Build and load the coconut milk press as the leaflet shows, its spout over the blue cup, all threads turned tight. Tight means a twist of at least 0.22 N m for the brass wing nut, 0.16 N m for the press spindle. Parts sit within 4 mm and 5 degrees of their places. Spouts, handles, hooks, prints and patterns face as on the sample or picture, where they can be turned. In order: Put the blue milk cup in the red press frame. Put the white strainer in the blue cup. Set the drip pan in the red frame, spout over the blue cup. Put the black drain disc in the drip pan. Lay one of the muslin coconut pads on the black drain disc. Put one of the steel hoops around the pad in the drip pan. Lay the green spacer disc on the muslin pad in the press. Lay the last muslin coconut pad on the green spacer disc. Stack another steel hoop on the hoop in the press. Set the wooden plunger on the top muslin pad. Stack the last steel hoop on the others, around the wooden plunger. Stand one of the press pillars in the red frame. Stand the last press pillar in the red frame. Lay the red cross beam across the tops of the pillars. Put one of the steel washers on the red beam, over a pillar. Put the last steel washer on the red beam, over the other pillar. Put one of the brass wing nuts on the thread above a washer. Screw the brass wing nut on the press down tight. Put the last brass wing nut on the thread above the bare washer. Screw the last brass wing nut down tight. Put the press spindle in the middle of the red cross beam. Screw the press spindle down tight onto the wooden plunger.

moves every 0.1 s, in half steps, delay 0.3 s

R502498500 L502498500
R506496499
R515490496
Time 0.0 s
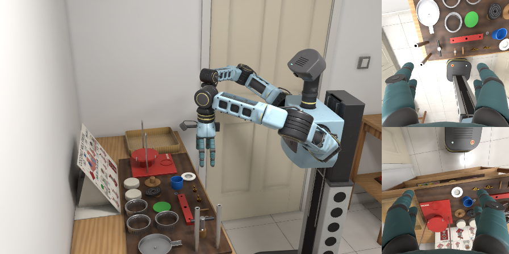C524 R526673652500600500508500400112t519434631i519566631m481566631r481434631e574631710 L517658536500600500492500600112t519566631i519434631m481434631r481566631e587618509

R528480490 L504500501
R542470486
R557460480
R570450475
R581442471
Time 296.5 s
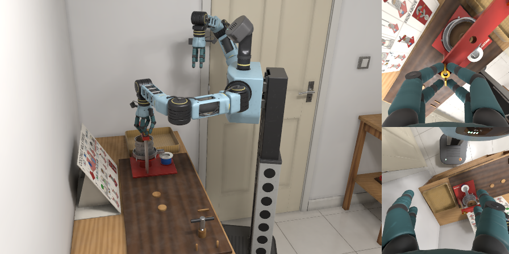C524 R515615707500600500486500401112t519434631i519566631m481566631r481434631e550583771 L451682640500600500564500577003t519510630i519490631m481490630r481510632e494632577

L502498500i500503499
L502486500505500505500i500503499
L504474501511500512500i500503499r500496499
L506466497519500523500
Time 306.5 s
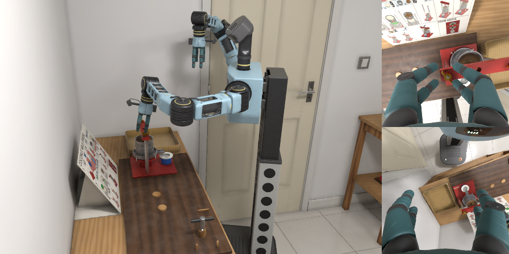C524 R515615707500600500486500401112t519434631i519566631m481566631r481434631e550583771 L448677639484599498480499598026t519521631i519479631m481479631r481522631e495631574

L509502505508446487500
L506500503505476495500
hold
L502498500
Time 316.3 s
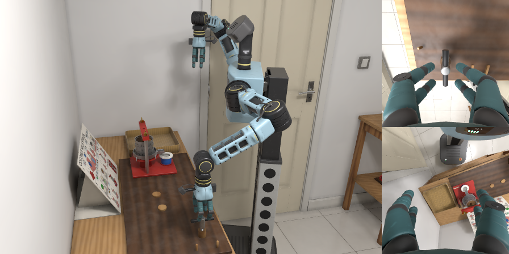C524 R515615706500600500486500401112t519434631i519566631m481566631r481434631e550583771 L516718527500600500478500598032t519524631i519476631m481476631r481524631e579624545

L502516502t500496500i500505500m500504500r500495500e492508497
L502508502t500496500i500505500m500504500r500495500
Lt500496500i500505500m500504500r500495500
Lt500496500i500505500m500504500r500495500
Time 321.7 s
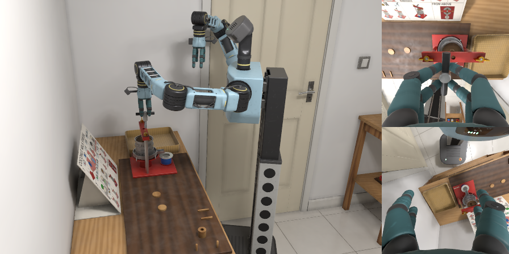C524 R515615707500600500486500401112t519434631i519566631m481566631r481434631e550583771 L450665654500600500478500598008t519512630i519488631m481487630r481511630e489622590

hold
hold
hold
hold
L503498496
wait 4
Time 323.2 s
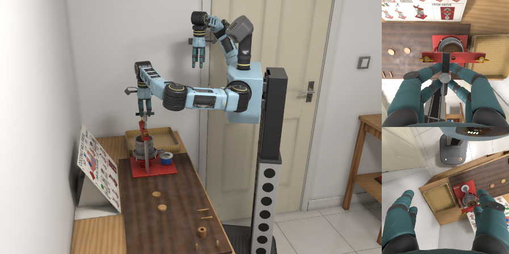C524 R515615707500600500486500401112t519434631i519566631m481566631r481434631e550583771 L449665655500600500478500598008t519512630i519488631m481487630r481511630e489622591

L492506517
L496504512
L499500506500498502500
hold
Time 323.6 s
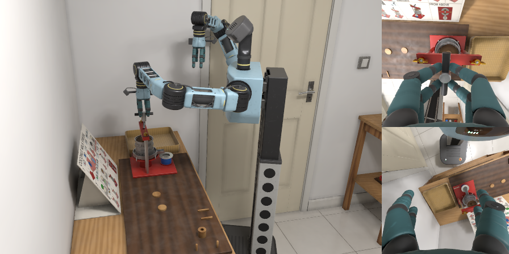C524 R515615707500600500486500401112t519434631i519566631m481566631r481434631e550583771 L447667659500600500475501597008t519512630i519488631m481487630r481511630e488622595

hold
L502498498502500500500i500523488m500523488r500478489
hold
hold
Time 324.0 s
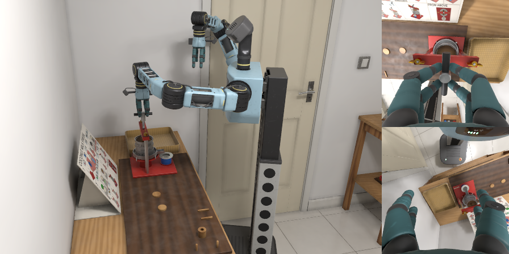C524 R515615707500600500486500401112t519434631i519566631m481566631r481434631e550583771 L446667660500600499474501597008t519512630i519488631m481487630r481511630e488623596

L504498499
L504500499
hold
L502502498
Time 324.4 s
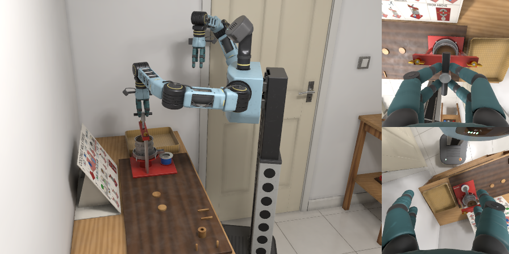C524 R515615707500600500486500401112t519434631i519566631m481566631r481434631e550583771 L446667660500600500474500597008t519512630i519488631m481487630r481511631e488623596

L502502498
L502504498
L502504498
L504506499
L504508499
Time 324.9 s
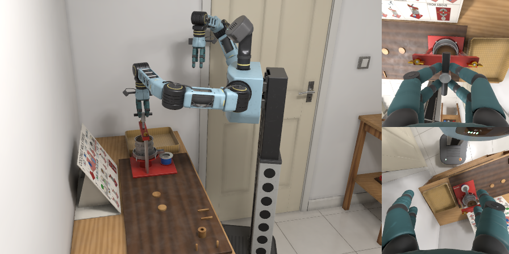C524 R515615707500600500486500401112t519434631i519566631m481566631r481434631e550583771 L446668660500600500474500597008t519512630i519488631m481487630r481511631e488623596

L504510499
L502512498
L502512498
L502512500
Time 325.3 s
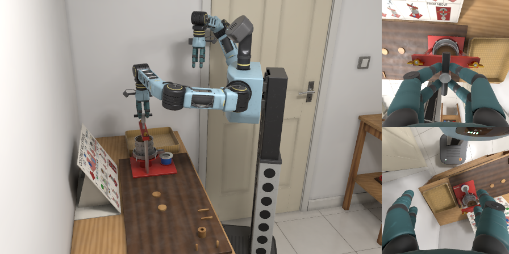C524 R515615707500600500486500401112t519434631i519566631m481566631r481434631e550583771 L446670660500600500474500597008t519512630i519488631m481487630r481511631e488624595

L502510500
L502510498
L502510498
L502510498
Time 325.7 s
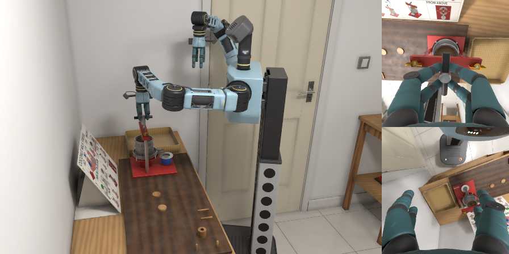C524 R515615707500600500486500401112t519434631i519566631m481566631r481434631e550583771 L446672660500600500474500597008t519512630i519488631m481487630r481511631e488625595

L502508498
hold
L502498498
hold
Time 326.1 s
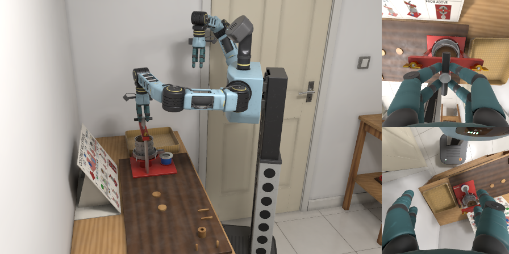C524 R515615707500600500486500401112t519434631i519566631m481566631r481434631e550583771 L446674660500600500474500597008t519513630i519488631m481487630r481511631e487626595

hold
hold
hold
hold
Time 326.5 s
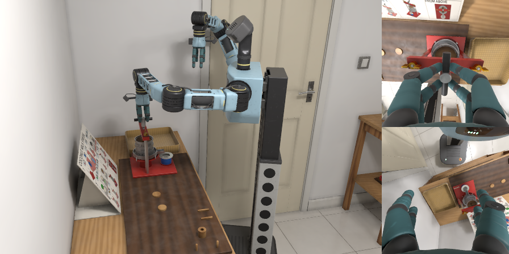C524 R515615707500600500486500401112t519434631i519566631m481566631r481434631e550583771 L446675660500600500474500597008t519513630i519489631m481487630r481511631e487626595

L503496496500546500500t500488495i500519491m500519490r500481491
L503498496500592500500t500495498i500508497m500508497r500492497
L503498496500622500500t500501500i500499500m500499500r500501500
L503498496500630500500t500502500i500498500m500498500r500502500
L503498496500630500500
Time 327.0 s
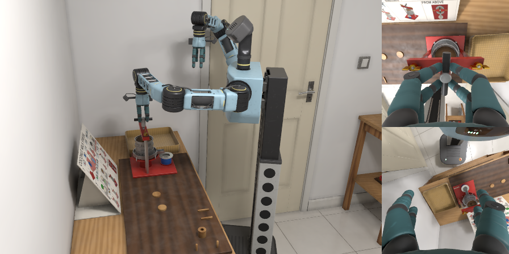C524 R515615707500600500486500401112t519434631i519566631m481566631r481434631e550583771 L446675660500600500498500600008t519513630i519489631m481487630r481512631e487626595

L503498496500624500500
L503500496500586500500
hold
Lr500498499
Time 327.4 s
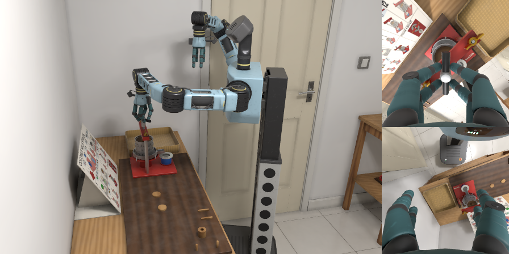C524 R515615707500600500486500401112t519434631i519566631m481566631r481434631e550583771 L446674660500600500571500571013t519515630i519486631m481485630r481515631e487626595

hold
hold
L504486501507500505500r500497499
L504472499516500512500
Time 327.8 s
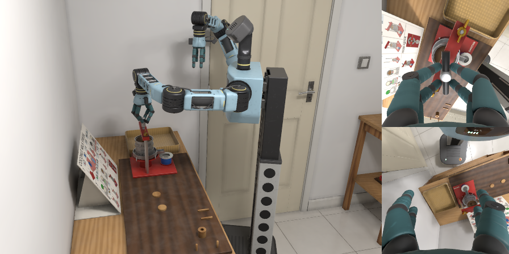C524 R515615707500600500486500401112t519434631i519566631m481566631r481434631e550583771 L446675660500600500583500557013t519515630i519486631m481485630r481515631e487627595

L509464491531500522500t500499500
L511468479544500530500i500499500r500500499
L499476464550500533500t500500501i500498500m500499500r500503500
L478486455548500533500t500501501m500499501
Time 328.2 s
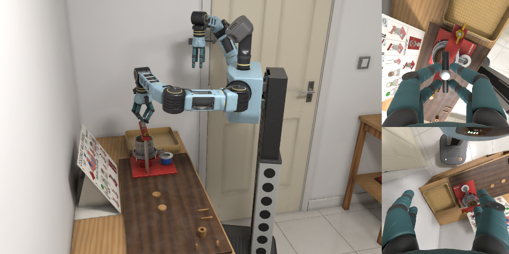C524 R515615707500600500486500401112t519434631i519566631m481566631r481434631e550583771 L446671660494599509582500557013t519515630i519486631m481485630r481513631e489626589

L453500463537500525500i500498500r500503501
L436512483524500517500t500501500m500499501
L437520520
L452522552
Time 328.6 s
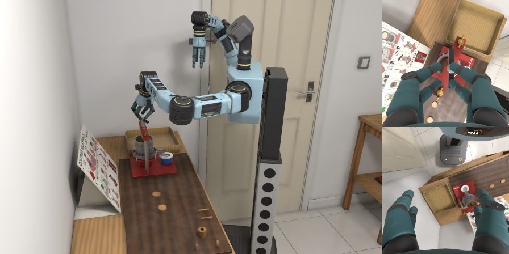C524 R515615706500600500486500401112t519434631i519566631m481566631r481434631e550583771 L443668654475590536582500557015t519516631i519484631m481484631r481515630e497631571

L487516577
L524510588
L564504581e483492532
L590502565
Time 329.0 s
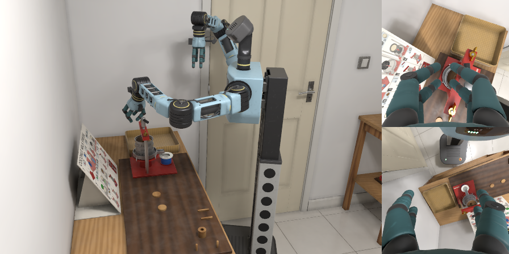C524 R515615707500600500486500401112t519434631i519566631m481566631r481434631e550583771 L433672660472587541582500557016t519516631i519484631m481484631r481516631e494634577

L599500530r500502501
L595500497
L568500459r500502500
L538502432r500501500
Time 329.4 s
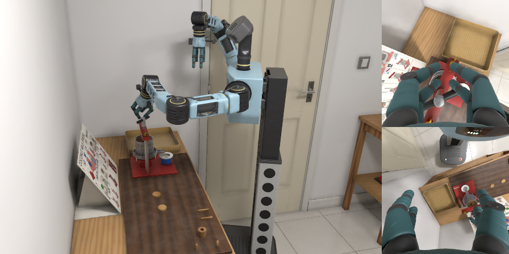C524 R515615707500600500486500401112t519434631i519566631m481566631r481434631e550583771 L447672672471587540582501557016t519516631i519484631m481484631r481515631e492632580

L494502414
L458502411
L425502427m500499500
L408502453m500498500
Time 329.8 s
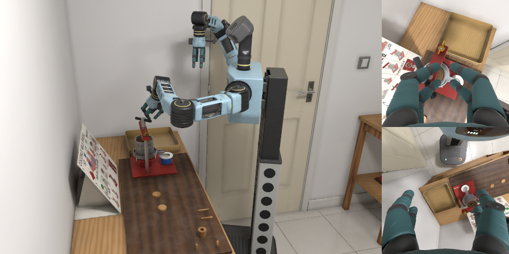C524 R515615707500600500486500401112t519434631i519566631m481566631r481434631e550583771 L454672663471587541582501557016t519516631i519484631m481485631r481517631e498633569

L406500491500500500500
L414506524m500496501
L449502560m500499500
L491498582r500499500
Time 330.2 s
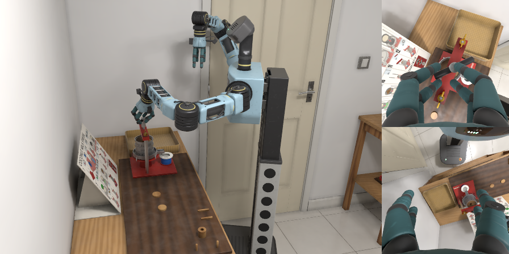C524 R516615706500600500486500401112t519434631i519566631m481566631r481434631e550583771 L440672653472587541583500556018t519518631i519484631m481484631r481517631e499634569

L538496588
L571496582
L593500557e497494506
L599500526r500502500e509490481
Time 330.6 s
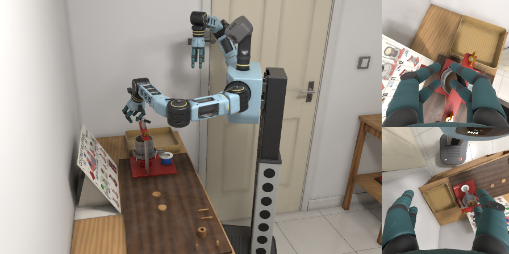C524 R515615707500600500486500401112t519434631i519566631m481566631r481434631e550583771 L435673665472587541583500556016t519516631i519484631m481483631r481515631e493634579

L587502486e522496457
L565500452
L526502425
L488502414
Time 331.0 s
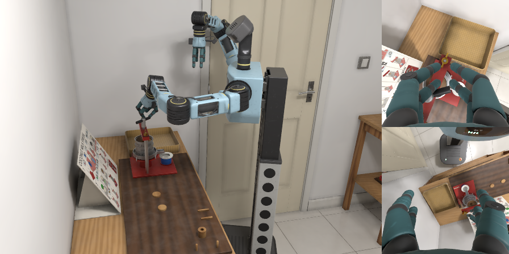C524 R515615707500600500486500401112t519434631i519566631m481566631r481434631e550583771 L453673671471587541582501557016t519516631i519484631m481483631r481516631e494632577

L447502416
L420502433m500499501
L406502463
L408500495
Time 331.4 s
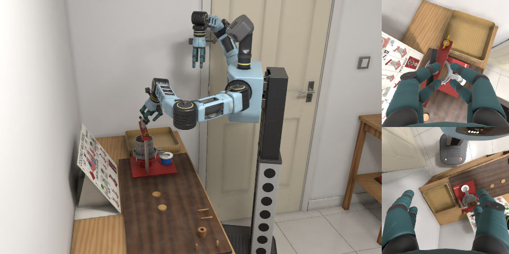C524 R516615707500600500486500401112t519434631i519566631m481566631r481434631e550582771 L452673658471587541582500557015t519516631i519486630m481485630r481517631e500633567

L423506534t500496499i500501500m500499501r500499500
L455502564t500499500i500499500m500499500r500499500
L503498583
L544494589
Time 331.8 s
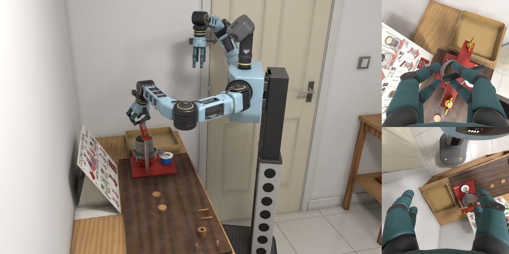C524 R515615706500600500486500401112t519434631i519566631m481566631r481434631e550582771 L435674655473587541583499556017t519517631i519484631m481484631r481517631e497634572

L578496575r500502501
L598500554e497494504
L597502515r500504501e511494475
L586502479e522498457
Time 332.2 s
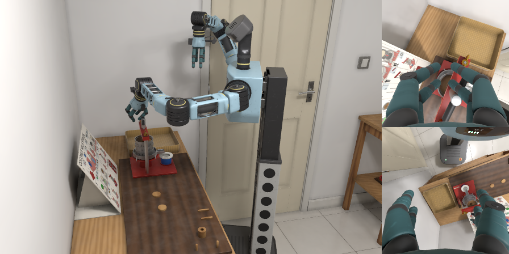C524 R515615707500600500486500401112t519434631i519566631m481566631r481434631e550582771 L440674669472587541582500557017t519517631i519483631m481483631r481514630e492634580

L554500445r500501500e535498438
L521500422
L478500412r500499500
L441502417
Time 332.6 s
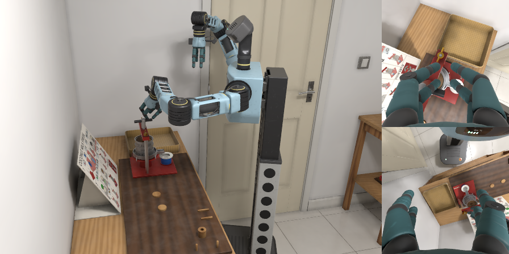C524 R515615707500600500486500401112t519434631i519566631m481566631r481434631e550583771 L455674668471587541582501557018t519517631i519483631m481483631r481518631e496633574

L413502440
L403502469
L412502506t500497499
L430504541
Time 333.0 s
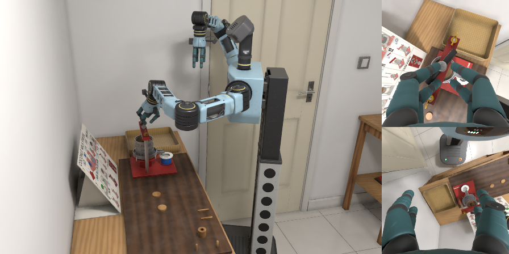C524 R515615706500600500486500401112t519434631i519566631m481566631r481434631e550583771 L447674654472587541583500556019t519519632i519484631m481485631r481517631e501633566

L468500570
L510498586
L555496586
L583498574
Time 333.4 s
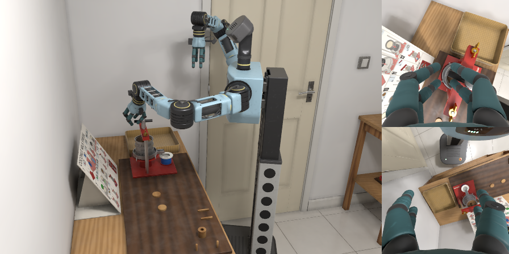C524 R514615706500600500486500401112t519434631i519566631m481566631r481434631e550583771 L433675659473587541583499556017t519517631i519483631m481484631r481517631e495634575

L597500544
L598500509r500502500e514496472
L577500470r500502500e525492453
L551502438r500501500
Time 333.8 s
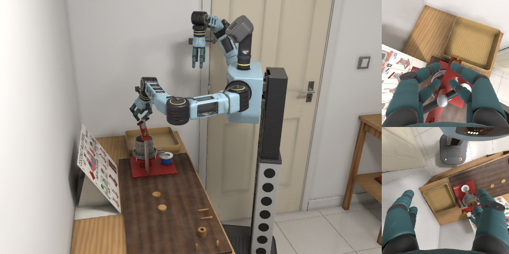C524 R515615707500600500486500401112t519434631i519566631m481566631r481434631e550583771 L445674672471587540582501557017t519516631i519483631m481483631r481515631e492633580

L509502418
L470502411
L432500422
L411502443
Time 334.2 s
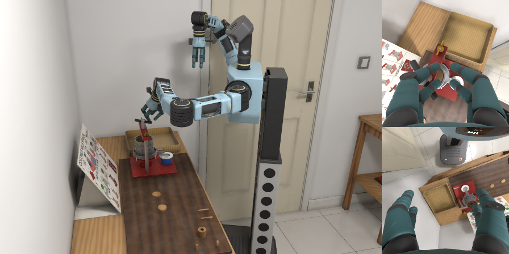C524 R515615707500600500486500401112t519434631i519566631m481566631r481434631e550583771 L455675664471587541582501557017t519516631i519483631m481484631r481517631e498632570

L404502479
L410502512
L438502552
L477498576r500499500
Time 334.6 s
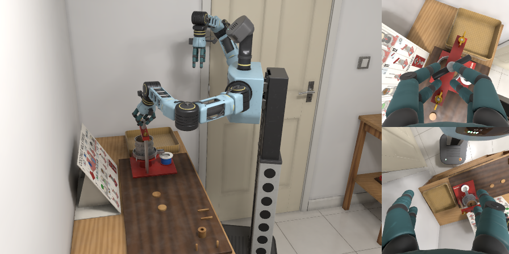C524 R516615706500600500486500401112t519434631i519566631m481566631r481434631e550583771 L441675653472587541583500556018t519518631i519484631m481484631r481517631e500633568

L524498588
L561496585
L588498565
L598500538r500502501e503490492
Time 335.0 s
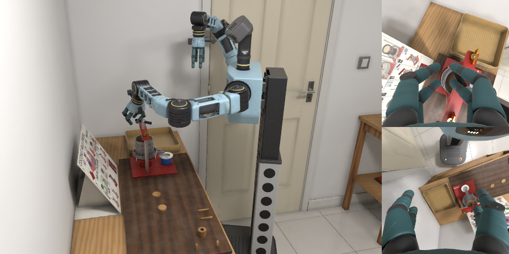C524 R515615707500600500486500401112t519434631i519566631m481566631r481434631e550583771 L434675664473587541583500556017t519516631i519483631m481483631r481515631e493633578

L591502498r500503501
L574502464
L540500433r500501500
L505500416
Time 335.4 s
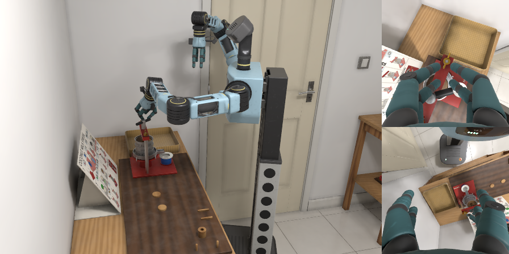C524 R515615707500600500486500401112t519434631i519566631m481566631r481434631e550583771 L452675671471587541582501557017t519516631i519483631m481483631r481516631e493632578

L474500422
L460502438
L469502463
hold
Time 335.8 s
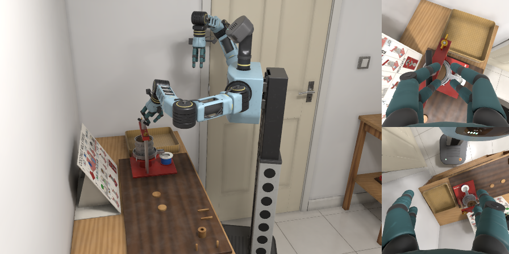C524 R515615707500600500486500401112t519434631i519566631m481566631r481434631e550583771 L453675659471587541582500557017t519516631i519483631m481484631r481517631e500632567

hold
L502498500
hold
L502496500t500506500i500494500m500493500r500506500
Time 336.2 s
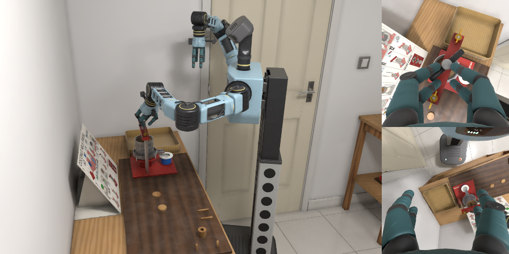C524 R515615707500600500486500401112t519434631i519566631m481566631r481434631e550583771 L449676655472587541582500557017t519516631i519483631m481484631r481517631e502633565

L502486500t500509500i500492500m500491500r500508500
L502474502500496500500i500492500m500491500
L501472504496476497500m500492500
L501478508493450493500
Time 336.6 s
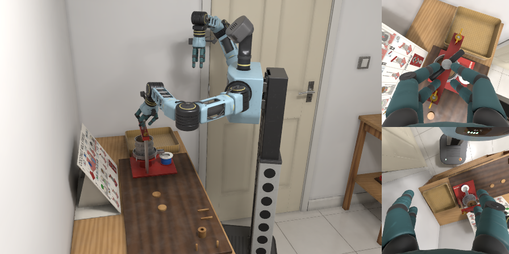C524 R515615707500600500486500401112t519434631i519566631m481566631r481434631e550583771 L449675654472587541582500557025t519521631i519480631m481480631r481520631e501633565

L500488512488420486500m500499500
L498496514486400482500m500501500
L496498514489388478500
L496500514493384477500e457474589
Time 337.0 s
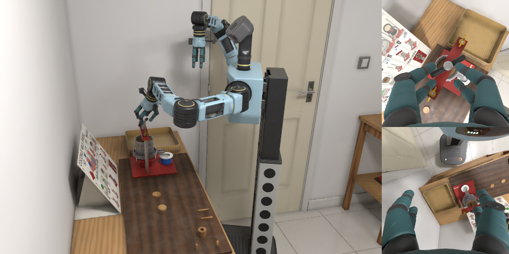C524 R515615706500600500486500401112t519434631i519566631m481566631r481434631e550583771 L449671655467590529565499576034t519525631i519475631m481473631r481525631e498630570

L496502512497382475500e464484588
L496502512501382476500e470490585
L497502510505382476500
L497502510509384477500
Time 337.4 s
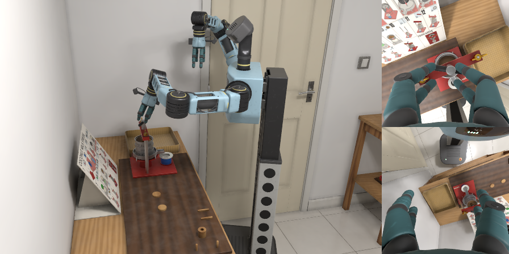C524 R515615707500600500486500401112t519434631i519566631m481566631r481434631e550583771 L447671657470595501499499600034t519525631i519475631m481474631r481525631e490626585

L495502507515384480500
L495502507518384484500
L495502505520386489500
L497502504519398491500
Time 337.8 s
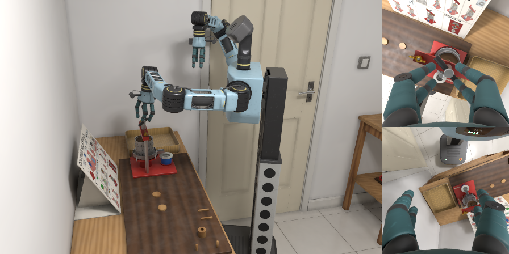C524 R515615707500600500486500401112t519434631i519566631m481566631r481434631e550583771 L447672659490599490432500573034t519525631i519475631m481474631r481525631e487626596

L500502502515430496500
hold
hold
hold
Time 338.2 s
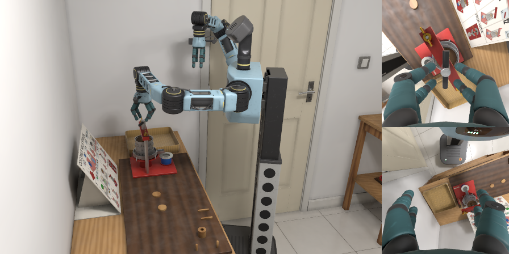C524 R515615707500600500486500401112t519434631i519566631m481566631r481434631e550583771 L446673660500600499402500520034t519525631i519475631m481475631r481525631e487629597

L502500498500500500500
hold
hold
hold
L502508498500508500500t500495500i500504500m500505500r500494500
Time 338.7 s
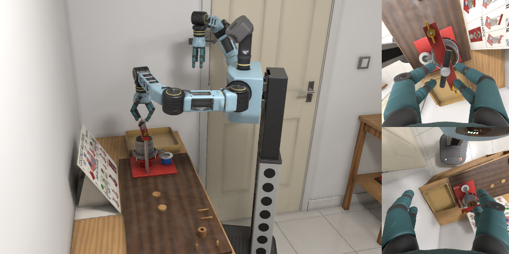C524 R515615707500600500486500401112t519434631i519566631m481566631r481434631e550583771 L446673660500600500401500515034t519525631i519475631m481475631r481525631e487629596

L504516499500516500500
L504522499500522500500i500504500
L502520498500520500500t500495500i500504500m500505500r500494500
L502516498500516500500t500495500i500504500m500505500r500494500
L502510498500510500500i500504500r500494500
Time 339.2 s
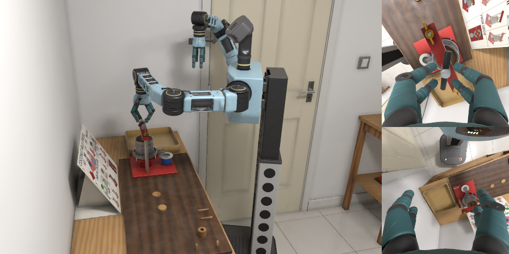C524 R515615707500600500486500401112t519434631i519566631m481566631r481434631e550583771 L446675660500600500403500523027t519521631i519478631m481479631r481520631e487630596

L502506498500506500500t500495500i500504500m500505500r500494500
Lt500495500i500504500m500505500r500494500
Li500504500r500499499
Lt500501500i500504500m500505500r500500499
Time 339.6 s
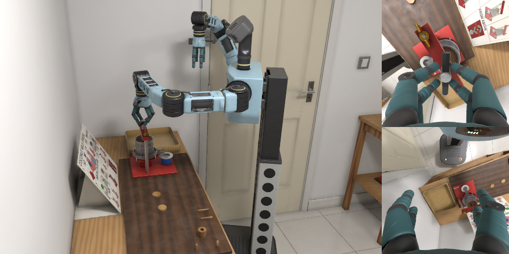C524 R515615707500600500486500401112t519434631i519566631m481566631r481434631e550583771 L446678660500600500405500530017t519516631i519482631m481483631r481514632e487631596

Lt500501500i500504500m500499500
L504498499500508500500i500504500m500499500
L502498498500540500500t500499500i500501500m500502500r500498500
L502498500500576500500t500489496i500514494m500517493r500483493
L502500500502594500500t500480491i500527485m500530484r500470484
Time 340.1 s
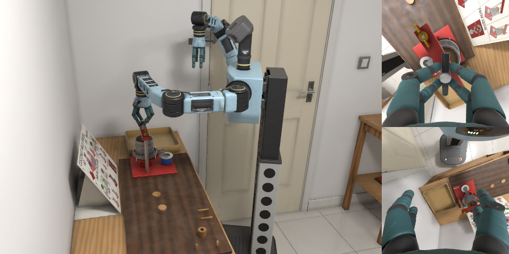C524 R515615707500600500486500401112t519434631i519566631m481566631r481434631e550583771 L446678660500600500405500531012t519515631i519486631m481486631r481515631e487631596

L502500498502594500500t500475485i500536475m500536475r500462474
L504498499500582500500t500477487i500535476r500464475
L504498499500570502500m500535476
L504496499500556502500
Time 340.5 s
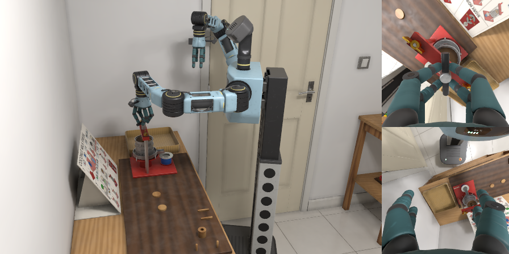C524 R515615707500600500486500401112t519434631i519566631m481566631r481434631e550583771 L446678660500600500427500569008t519512630i519488631m481489631r481513631e487631596

L504496499500546500500r500464475
L504496499500540500500
L504496499500534500500
L504496499502530500500
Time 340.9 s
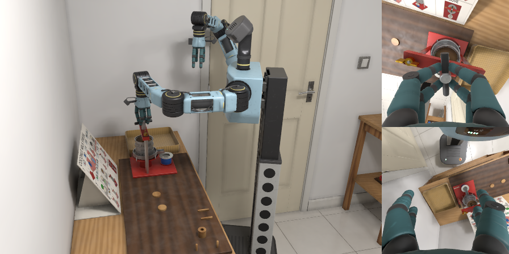C524 R515615707500600500486500401112t519434631i519566631m481566631r481434631e550583771 L446678660500600500462500593007t519511630i519488630m481489630r481513631e487631596

L504496499500524500500
L504496499500516500500
hold
hold
